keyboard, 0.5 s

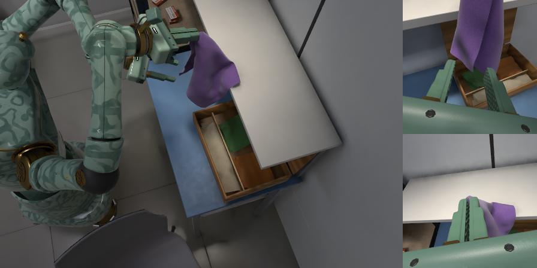R -21 626 526, 82 38 43, 46 0 -89, 2. L -84 806 546, 92 38 -6, -15 23 -96, 40. Base. Camera 1144, 0 92 40, 100 0 0

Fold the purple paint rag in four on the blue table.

R> x1 L> d26 f10 s4
